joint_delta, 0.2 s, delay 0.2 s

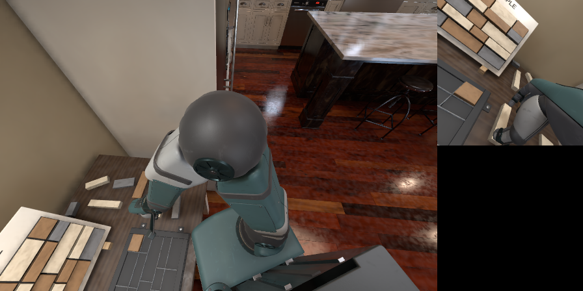R joints -59 15 143 -14 3, 256 353 909, -3 1 -100, 56 83 -1, 34, tips 15 13 124, 15 80 125, 6 44 74. Torso joints 629. Base. Camera 10 148 1573, 57 -20 -80, -33 -94 0

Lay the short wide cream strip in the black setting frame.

R631537434521364499t500500500i500500500m500500500 B500500500
